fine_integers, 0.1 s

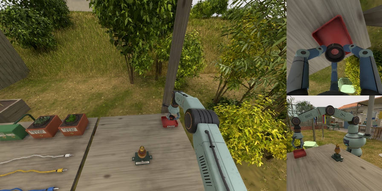R 689 38 891, 3 1 -100, 65 -76 2, 50, tips 0 -31 146, 29 18 146, -30 18 146. Base. Camera 56 221 1576, 80 10 -59, 12 -99 0
68909,3837,89053,29440,10803,523,5038,0,-3079,14623,2948,1751,14627,-2972,1751,14623,0,0,0

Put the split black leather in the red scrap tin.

69022,3879,89064,29415,10750,679,3573,0,-2204,14323,1835,1099,14289,-1956,1151,14298,17,-4,1
